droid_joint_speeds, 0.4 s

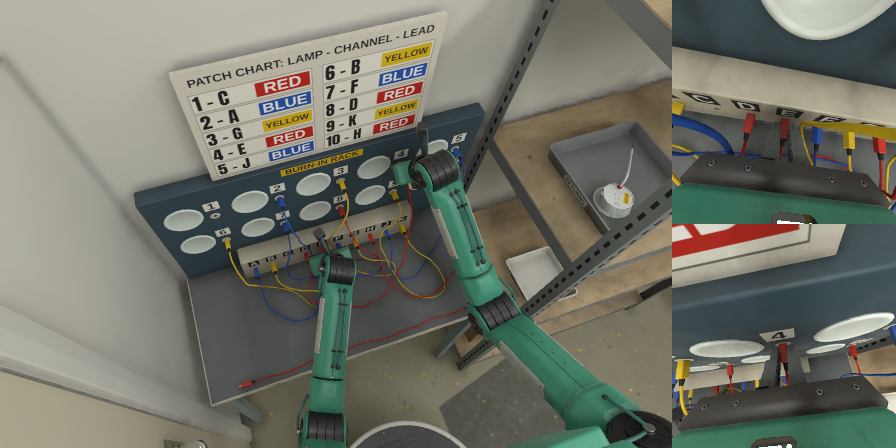R joints 51 0 -12 84 2 -96 11, 793 -170 1094, 62 0 -78, 0 -100 0, 11. L joints 30 -5 -23 78 -8 -72 25, 741 60 842, 62 0 -78, 0 -100 0, 11. Torso joints 693. Base. Camera 211 210 2031, 45 -16 -88, -32 -95 1

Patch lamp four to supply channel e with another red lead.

[-0.05, 0.01, -0.01, 0.13, -0.01, -0.08, 0.01, 0.77, -0.07, 0.01, -0.02, 0.13, -0.04, -0.05, 0.01, 0.77, 0.000, 0.002, 0.000, 0.000]
